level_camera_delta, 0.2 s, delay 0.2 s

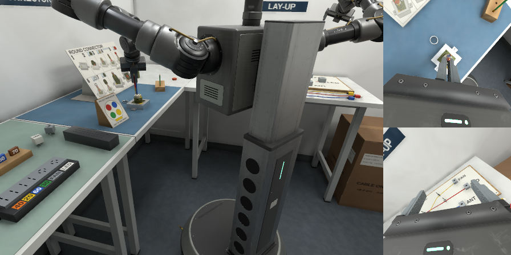R 813 33 1414, 31 47 82, 83 29 -48, 110. L -275 295 1093, -13 88 46, 96 -1 28, 5. Base. Camera 1292, 1 45 89, 100 -1 0

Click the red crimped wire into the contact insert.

R500500500 L500509501501500500495 B500500500
